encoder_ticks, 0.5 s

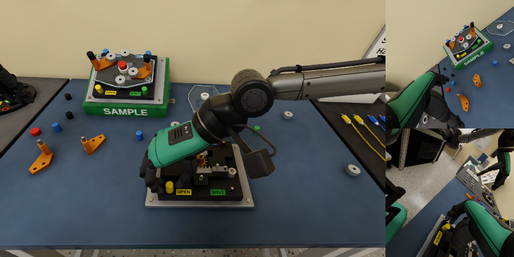R joints 131 58 -120 133 112 -38 -20, 365 -48 55, -1 6 -100, 14 99 6, 22, tips 15 28 124, 24 65 125, 6 65 125, -10 41 61, -22 39 56. L joints 71 58 -36 124 65 -94 40, 497 205 154, 0 0 -100, -99 17 0, 96, tips 15 12 123, 21 -106 124, 4 -106 125, -13 -107 122, -28 -104 102. Torso joints 181. Base. Head -16 32. Camera 176 -24 379, 69 -23 -69, -26 -96 6
3541,2710,681,3561,3327,1618,1819,22,15,28,124,24,65,125,6,65,125,-10,41,61,-22,39,56,2858,2713,1643,3460,2785,974,2507,96,15,12,123,21,-106,124,4,-106,125,-13,-107,122,-28,-104,102,181,0,0,2048,1870,2411

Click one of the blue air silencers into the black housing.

3588,2604,678,3449,3267,1652,2051,29,15,25,124,24,69,125,6,69,125,-10,40,66,-22,39,59,2858,2713,1643,3460,2785,974,2507,96,15,12,123,21,-106,124,4,-106,125,-13,-107,122,-28,-104,102,181,0,0,2048,1868,2411
